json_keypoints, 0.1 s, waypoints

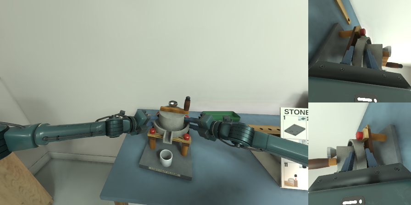R 564 -128 143, 71 60 -36, -1 -50 -86, 35. L 567 48 143, 70 -62 -35, -1 -50 87, 36. Base. Camera 121 7 475, 89 7 -45, 8 -100 0
{"right": {"points": [478.2, -200.0, 185.5, 564.2, -114.0, 166.5, 563.7, -141.6, 118.9]}, "left": {"points": [483.0, 121.8, 184.8, 567.1, 33.6, 167.0, 567.7, 61.5, 118.8]}, "base": [0.0, 0.0, 0.000]}

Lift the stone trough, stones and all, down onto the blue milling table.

{"right": {"points": [478.2, -200.1, 186.9, 563.9, -123.0, 151.8, 563.6, -133.2, 134.5]}, "left": {"points": [483.1, 122.1, 185.8, 567.0, 42.7, 151.6, 567.2, 52.9, 134.4]}, "base": [0.2, 0.4, -0.001]}
